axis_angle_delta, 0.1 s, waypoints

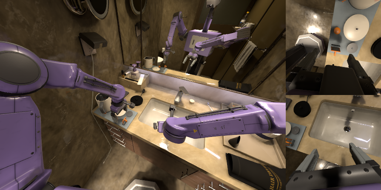R 426 -74 972, 54 6 -84, 10 -99 0, 94. L 488 203 940, 1 5 -100, 94 -34 0, 94. Base. Head 7 43. Camera 132 10 1472, 73 9 -68, 12 -99 0

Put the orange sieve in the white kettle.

right position: 0.0 0.0 0.0; rotation: 0.79 -0.08 -0.61 0.5
left position: 0.1 -0.5 -0.5; rotation: 0.22 0.10 -0.97 0.4; gripper: 5.4
base: 0.0 0.0 -0.1
head: -0.1 0.0
